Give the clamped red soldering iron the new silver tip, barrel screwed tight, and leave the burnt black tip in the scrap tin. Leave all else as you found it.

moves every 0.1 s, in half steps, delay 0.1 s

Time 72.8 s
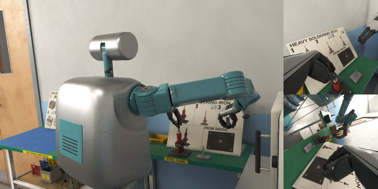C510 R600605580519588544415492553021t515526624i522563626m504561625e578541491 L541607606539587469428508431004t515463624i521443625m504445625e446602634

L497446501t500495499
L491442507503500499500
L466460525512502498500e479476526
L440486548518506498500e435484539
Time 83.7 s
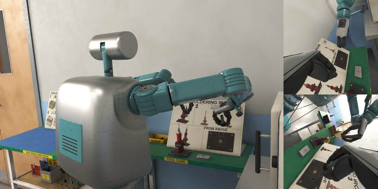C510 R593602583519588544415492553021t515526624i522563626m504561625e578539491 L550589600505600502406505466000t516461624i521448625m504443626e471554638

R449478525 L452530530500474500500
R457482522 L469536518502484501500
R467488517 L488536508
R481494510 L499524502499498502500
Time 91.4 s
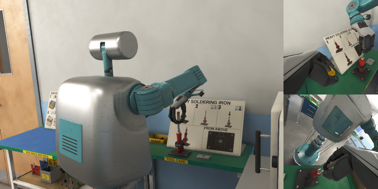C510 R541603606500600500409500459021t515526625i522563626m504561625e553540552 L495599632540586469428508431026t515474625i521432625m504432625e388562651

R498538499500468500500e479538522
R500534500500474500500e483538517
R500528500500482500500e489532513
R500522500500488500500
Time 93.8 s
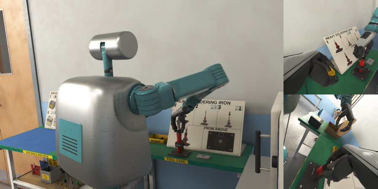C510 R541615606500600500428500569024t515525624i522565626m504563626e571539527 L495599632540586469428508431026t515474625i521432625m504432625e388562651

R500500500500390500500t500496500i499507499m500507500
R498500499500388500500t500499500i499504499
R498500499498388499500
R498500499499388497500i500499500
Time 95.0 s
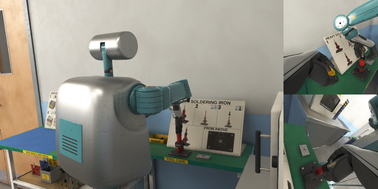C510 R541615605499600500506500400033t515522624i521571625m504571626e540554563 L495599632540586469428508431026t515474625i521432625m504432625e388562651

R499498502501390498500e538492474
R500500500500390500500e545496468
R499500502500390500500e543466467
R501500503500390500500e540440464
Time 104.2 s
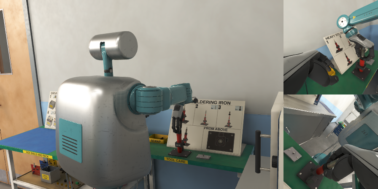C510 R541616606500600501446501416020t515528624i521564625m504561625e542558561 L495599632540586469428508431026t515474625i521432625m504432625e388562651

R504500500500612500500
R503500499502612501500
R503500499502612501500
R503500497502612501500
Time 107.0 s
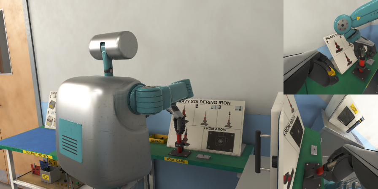C510 R541616606500600500545500411033t515523624i521571626m504571625e543553561 L495599632540586469428508431026t515474625i521432625m504432625e388562651

R499498502500390500500e543464467
R499500502500390500500e539440466
R500500500500390500500
R499502497500390500500e555474442
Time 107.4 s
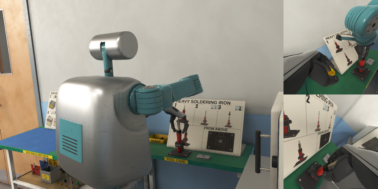C510 R542616606500600500596500471033t515523624i521571626m504571625e552547554 L495599632540586469428508431026t515474625i521432625m504432625e388562651

R499500497500390500500
R499500497499394502500t500502501i500496500m500497500
R498498499499410502500t500504501i500494500m500495500
R500500500500432500500t500505500i500493500m500495500
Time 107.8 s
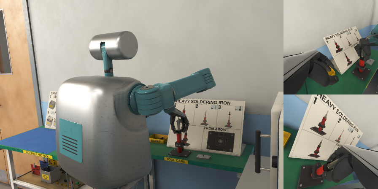C510 R541616606500600500587500549032t515523624i521570626m504571625e564541541 L495599632540586469428508431026t515474625i521432625m504432625e388562651

R500500500500462500500t500506500i500493500m500495500
R500500500t500506500i500498500m500495500
Rt500500499i500499499m500495500
Rt500500499m500494500
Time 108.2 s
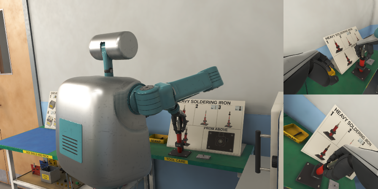C510 R541616606500600500567500574022t515527625i521566627m504564626e568540534 L495599632540586469428508431026t515474625i521432625m504432625e388562651

R500502500500504500500t500508498i499491498m500498499
R500500500500526500500t501514497i499488497m500498498
R498500499500552500500t501517496i499488497m500497498
R500500500500580500500t502514497i500489497
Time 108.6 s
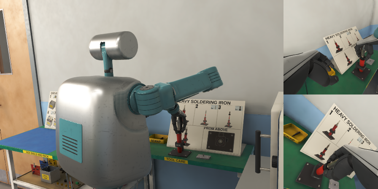C510 R541616606500600500572500569021t515528624i521564626m504563626e567540536 L495599632540586469428508431026t515474625i521432625m504432625e388562651

R500500500500600500500
R500500500500608500500t502515496m500496498
R500500500498610499500t503517496i499488497
R500500500498610499500t503518495i498487496m500495498e447528552
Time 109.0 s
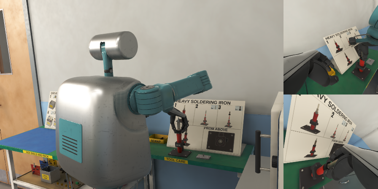C510 R541616606499600500600501509020t514528625i522564626m504563625e558545548 L495599632540586469428508431026t515474625i521432625m504432625e388562651

R500500500501610498500e453546544
R500500500501610498500
R501502498500610500500e455526532
R500502500500610500500e454502529
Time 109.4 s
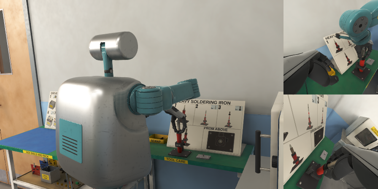C510 R541616606500600500575500434020t515529625i521564626m504562625e548554558 L495599632540586469428508431026t515474625i521432625m504432625e388562651

R500500500500610500500e460500525
R500500500500610500500
R500500500500610500500
R500500500501612498500
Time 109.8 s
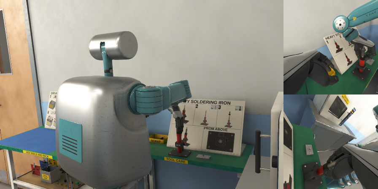C510 R541616606500600500504500400020t515528625i521564626m504562625e540555563 L495599632540586469428508431026t515474625i521432625m504432625e388562651

R500502500501612498500e537506478
R502502501500610500500
R502500501500610500500
R500502500500610500500
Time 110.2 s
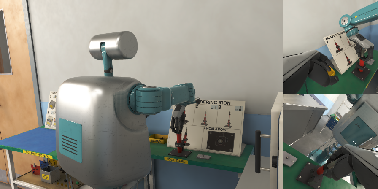C510 R541616606500600500430500429019t515529625i521564626m504562625e546557559 L495599632540586469428508431026t515474625i521432625m504432625e388562651

R502502501502612501500
R502500501502612501500
R502500501502612501500
R502502501502610501500
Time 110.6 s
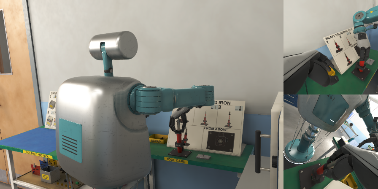C510 R541616606501600500400501502019t515529625i521564626m504562625e565558540 L495599632540586469428508431026t515474625i521432625m504432625e388562651

R502500501502608501500e542460415
R501500498502590501500
R501500498502568501500t501514497i500489497m501497499e512446468
R500500500500538500500t501505499i500496499m500499499
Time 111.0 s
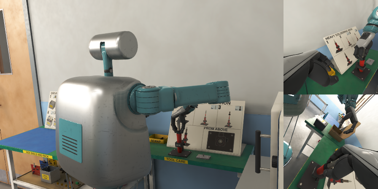C510 R541616606500600500429500570019t515529625i521564626m504562625e574551523 L495599632540586469428508431026t515474625i521432625m504432625e388562651

R500500500500508500500t500499500i500501500m500501500
R500500500500476500500t501499500i499502500
R503502499500450500500t501499500i499502500m500502500
R502502501500422500500t500498500i500502500m500502500
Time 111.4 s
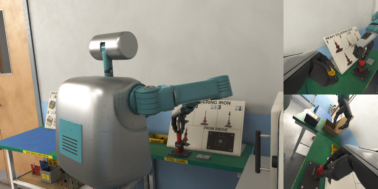C510 R541616606500600500436500576023t515527625i521566626m504564625e574548522 L495599632540586469428508431026t515474625i521432625m504432625e388562651

R500502500500400500500t500495500i500506500m500506500
R498500499500390500500i500506499m500506500
R498500499501388498500t500498499i500503499
R499500502501388498500i500500499
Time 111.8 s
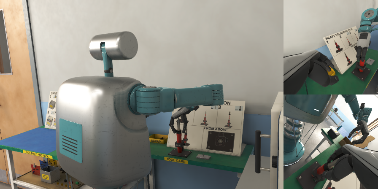C510 R542616606500600500402500520032t515523625i521572626m504569625e568557535 L495599632540586469428508431026t515474625i521432625m504432625e388562651

R499500502499388497500i500498500
R500500500499388497500
R500500500499388497500
R500500500499388497500
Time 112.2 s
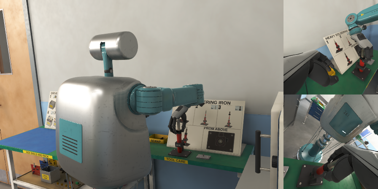C510 R541616606499600501418499443033t515523624i521571626m504571625e551558555 L495599632540586469428508431026t515474625i521432625m504432625e388562651

R502498501500388496500
R504498501501388496500
R503500499501388498500
R503500499501388498500e523486490
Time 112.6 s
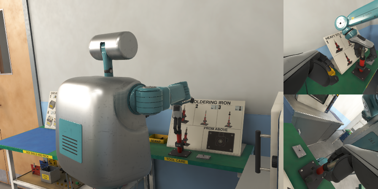C510 R541616606499600500485500401033t515523624i521571626m504571625e539556563 L495599632540586469428508431026t515474625i521432625m504432625e388562651

R502500501501390498500e534494479
R499500502500390500500e537500476
R500500500500390500500e545496468
R499500502500390500500e546470464
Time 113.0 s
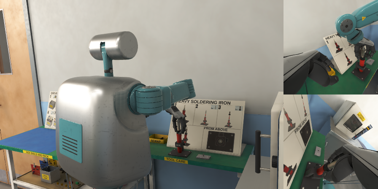C510 R542616606500600500562500422033t515523624i521571626m504571625e545553559 L495599632540586469428508431026t515474625i521432625m504432625e388562651

R499500502500390500500e539436466
R500500500500390500500
R499500497500390500500
R499500497500390500500e555478436
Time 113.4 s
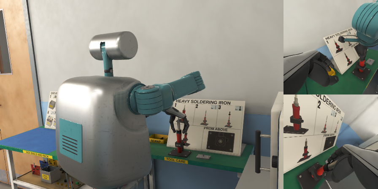C510 R542616606500600500600500492033t515523624i521571626m504571625e555544552 L495599632540586469428508431026t515474625i521432625m504432625e388562651

R501500498499394502500t500502500i500496500m501497500
R498500499499410502500t500504500i500494500m501495500
R498498499500432500500i500494500m500495500
R500500500500462500500t500503501i500494500m500495500
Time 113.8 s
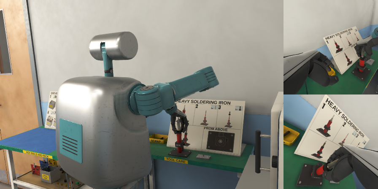C510 R541616606500600500578500562028t515525624i521567626m504568625e565540538 L495599632540586469428508431026t515474625i521432625m504432625e388562651

Rt500503500i500499499m500495500
Rt500499500i500500499m500495500
Rm500495500
R500500500500506500500t500505499i500495499m500499499
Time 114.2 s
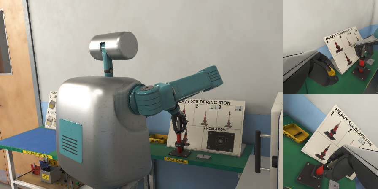C510 R541616606500600500567500575023t515526625i521566625m504563626e568539535 L495599632540586469428508431026t515474625i521432625m504432625e388562651

R498500499500526500500t500511498i500492499m500498498
R498500499500550500500m500498498
R500500500500580500500t501511498i499492498m500496499
R500500500500600500500
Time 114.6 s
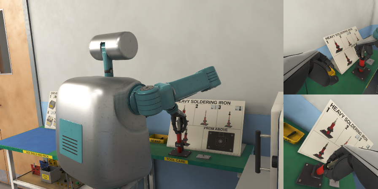C510 R541616606500600500579500561020t514528624i522564626m504563625e565540538 L495599632540586469428508431026t515474625i521432625m504432625e388562651

R500500500500608500500t503512497i499491497m500496498
R500500500500610500500t503514496i499490497m500495498
R500500500500612500500t503516496i499489497
R500500500498610499500e453552542
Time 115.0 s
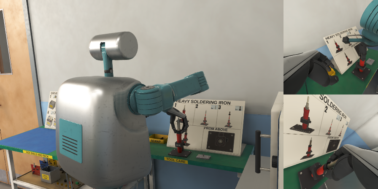C510 R542616606499600500599501489020t515528624i521564625m504562625e555546551 L495599632540586469428508431026t515474625i521432625m504432625e388562651

R500500500498610499500
R500502500500610500500e455526532
R500502500501610498500e456506530
R500500500501610498500e460500525
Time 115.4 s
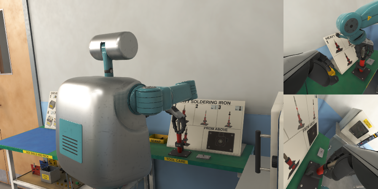C510 R541616606499600500560500420019t515528624i521564626m504562625e545555559 L495599632540586469428508431026t515474625i521432625m504432625e388562651

R500500500500610500500
R500502500500610500500
R500502500500610500500
R500502500501610498500e537506476
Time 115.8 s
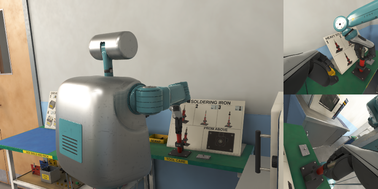C510 R541616606500600500483500401019t516528625i521564626m504562625e539557563 L495599632540586469428508431026t515474625i521432625m504432625e388562651

R502502501501610498500
R502502501500612500500
R503502499502612501500
R503502499502612501500
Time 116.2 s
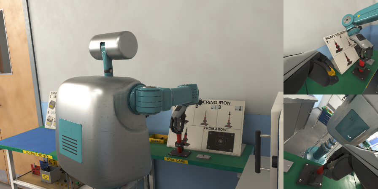C510 R541616606501600500417500444019t516528625i521564626m504562625e551558555 L495599632540586469428508431026t515474625i521432625m504432625e388562651

R502502501500612500500
R502502501500610500500e568488398
R503502499502610501500
R503500499502608501500
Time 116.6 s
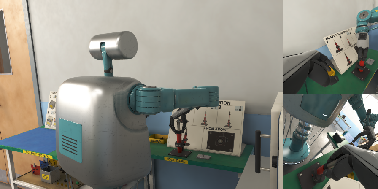C510 R541616606501600499402501522019t516528625i521564626m504562625e568558535 L495599632540586469428508431026t515474625i521432625m504432625e388562651

R501500498502592501500t501515496i500488496m501497499e526452439
R501500498502568501500t500511497i500491497m501498499
R500500500502536501500t500504499i500497499m500499499
R500502500500508500500t501500500i499501500m499500500
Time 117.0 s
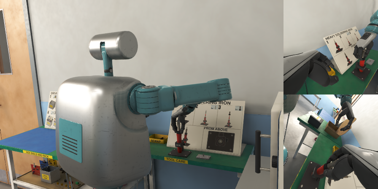C510 R541616606500600500437500577020t514528624i522564626m504562625e574549522 L495599632540586469428508431026t515474625i521432625m504432625e388562651

R503502499501476498500t502499500i499502500m499501500
R503500499501448498500t502499500i499502500m500502500
R502502501498420499500t501498500i500502500m500502500
R500502500498398499500t500495500i500505500m500507500
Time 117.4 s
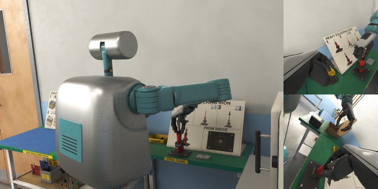C510 R542616606500600500427500569024t516527625i521567626m503564625e574552523 L495599632540586469428508431026t515474625i521432625m504432625e388562651

R498500499500388500500t500496500i500505500m501508500
R497500501500386500500m501505500
R497500501500386500500i500500499
R500500500501386498500
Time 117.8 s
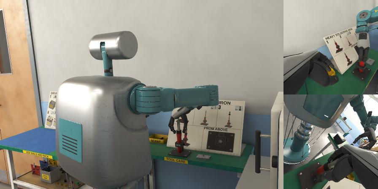C510 R542616606500600500400500509033t516523625i521572626m504571625e564558541 L495599632540586469428508431026t515474625i521432625m504432625e388562651

R500500500499386497500t499500500
R500500500499386497500
R500498500500386496500
R502498501501386496500
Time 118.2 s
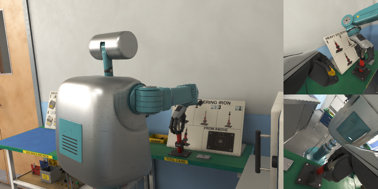C510 R541617606498600500434499425034t515522625i521571625m504571625e545558559 L495599632540586469428508431026t515474625i521432625m504432625e388562651

R504500500500386496500
R503500499499386497500e508484497
R502500501500386500500e527486487
R501498503500386500500e537490478
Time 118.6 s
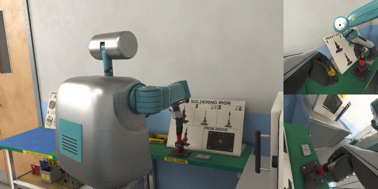C510 R541617606500600500511500401034t515522625i521571625m504571625e540555563 L495599632540586469428508431026t515474625i521432625m504432625e388562651

R500500500500388500500e544496470
R500500500500388500500e548492465
R499500502500388500500e547466463
R499500502500388500500
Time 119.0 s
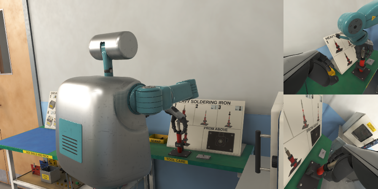C510 R542616606500600500581500441034t515522625i521571625m504571625e549553557 L495599632540586469428508431026t515474625i521432625m504432625e388562651

R498500499500388500500
R499500497499388502500e556476438
R499500497499388502500
R499500497500390500500t500503500i500499501m500497500
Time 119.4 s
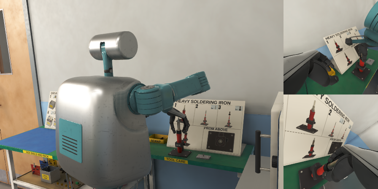C510 R542616606500600500598500520034t515522625i521571625m504571625e560545547 L495599632540586469428508431026t515474625i521432625m504432625e388562651

R498500499500408500500t500506500i500497501m500495500
R500500500500432500500i500496500m500495500
R500500500500462500500t500505500i500494500m500495500
Rt500500499i500494500m500495500
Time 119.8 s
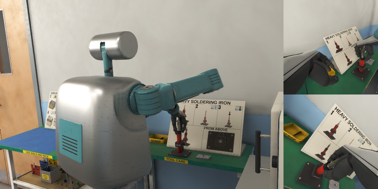C510 R541616606501600500564500577026t515527625i521569626m504567625e569542533 L495599632540586469428508431026t515474625i521432625m504432625e388562651

Ri500494500m500495500
Rt500504499i500497499m500499499
R500502500499504502500t501512498i500495498m500499499
R500502500499524502500t502519496i500491497m500497498
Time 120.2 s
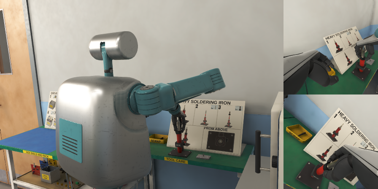C510 R541616606501600500559500581023t515526624i521565626m504563626e569542532 L495599632540586469428508431026t515474625i521432625m504432625e388562651

R500500500500550500500t502520494i500488496m500495498
R502500501500578500500i499487496m500494498
R502500501500598500500
R502500501500606500500
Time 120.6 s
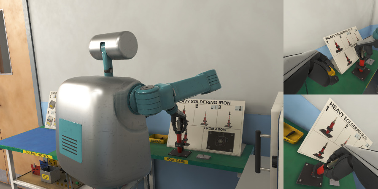C510 R541616606500600500577500563020t514529624i522565625m504563625e566543539 L495599632540586469428508431026t515474625i521432625m504432625e388562651

R502500501501608498500
R502500501498608499500e441514563
R502500501498608499500
R502500501501608498500e451540543
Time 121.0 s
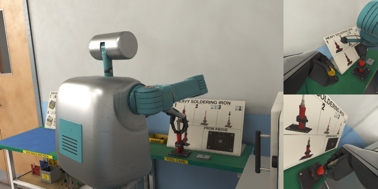C510 R541617606499600500598501482019t514529624i521564625m504562625e554548552 L495599632540586469428508431026t515474625i521432625m504432625e388562651

R500500500501608498500
R501500498500608500500t504519494e458520531
R501500498500608500500e459502527
R502500501501608498500e463500522
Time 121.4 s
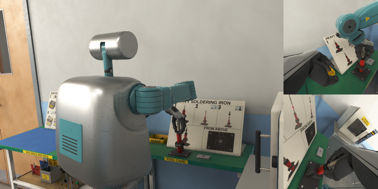C510 R541617606499600500556500417019t514529624i521564625m504562625e545555560 L495599632540586469428508431026t515474625i521432625m504432625e388562651

R503500499501608498500
R503500499500608500500
R503500499500608500500
R501500498501608498500
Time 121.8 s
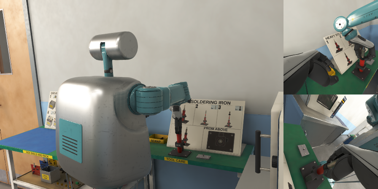C510 R541617606500600500480500402019t515529624i521564625m504562625e539557563 L495599632540586469428508431026t515474625i521432625m504432625e388562651

R503502499501608498500e568502454
R503502499502608501500
R501500498502608501500
R501500498502608501500
